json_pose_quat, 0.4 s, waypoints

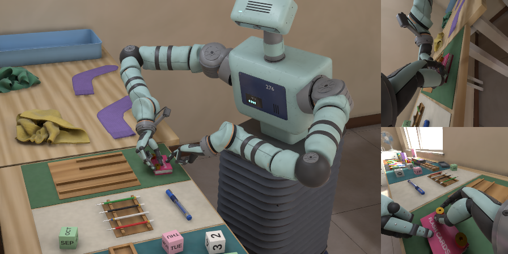R 505 -114 29, -7 70 -71, 100 10 0, 10, tips 14 23 104, 13 55 106, 6 37 53. L 451 -61 11, 32 -18 -93, -29 92 -28, 0, tips 28 -65 79, 24 -94 101, 5 -34 53. Base. Camera 1491 948 868, -66 -61 -44, -70 72 4
{"right": {"position": [0.505, -0.114, 0.029], "rotation": [0.283, -0.621, -0.685, -0.257], "gripper": 0.010, "thumb": [0.014, 0.023, 0.104], "index": [0.013, 0.055, 0.106], "middle": [0.006, 0.037, 0.053]}, "left": {"position": [0.451, -0.061, 0.011], "rotation": [0.147, -0.166, 0.968, -0.117], "gripper": 0.000, "thumb": [0.028, -0.065, 0.079], "index": [0.024, -0.094, 0.101], "middle": [0.005, -0.034, 0.053]}, "base": [0.000, 0.000, 0.000]}

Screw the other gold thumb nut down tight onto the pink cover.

{"right": {"position": [0.506, -0.114, 0.027], "rotation": [0.283, -0.621, -0.685, -0.256], "gripper": 0.016, "thumb": [0.013, 0.018, 0.104], "index": [0.012, 0.059, 0.105], "middle": [0.005, 0.036, 0.062]}, "left": {"position": [0.453, -0.059, -0.005], "rotation": [0.146, -0.164, 0.972, -0.083], "thumb": [0.028, -0.065, 0.080], "index": [0.023, -0.058, 0.105]}}
